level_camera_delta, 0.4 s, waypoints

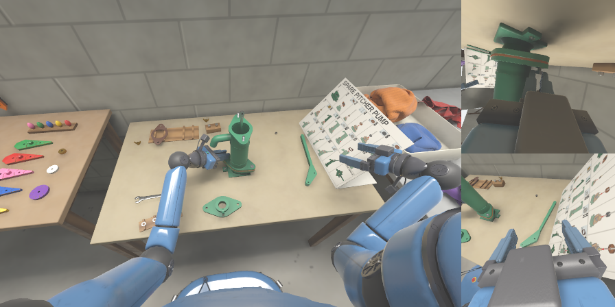R 436 516 424, -46 50 74, 85 0 53, 94. L -25 640 515, 71 47 53, -60 0 80, 12. Base. Camera 716, 0 78 63, 100 0 0

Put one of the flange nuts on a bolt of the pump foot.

R500500500 L500502501500515500497 B500500500
